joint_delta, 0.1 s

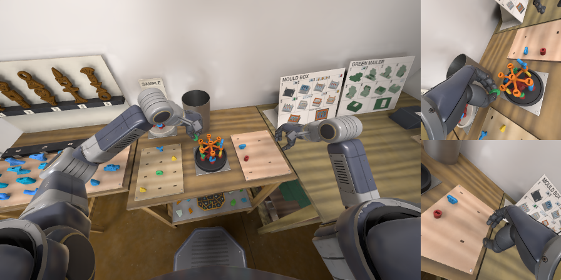R joints 79 47 -66 112 49 -86 4, 454 -328 113, 0 0 -100, 99 13 0, 33, tips 15 23 124, 24 71 125, 7 71 125, -10 40 66, -21 39 60. L joints 32 68 -69 107 54 -84 30, 476 40 167, -1 1 -100, -83 56 1, 3, tips 15 -37 124, 24 -55 125, 7 -55 125, -10 -42 56, -22 -42 51. Torso joints 640. Base. Head -3 52. Camera 109 -5 595, 62 -3 -79, -5 -100 0

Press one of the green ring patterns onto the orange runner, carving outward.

R501499500500500500500499t500500500i500500500m500500500r500500500l500500500 L421536518433541528450497t502486495i498507497m499508496r500500500l500500500 B500500500
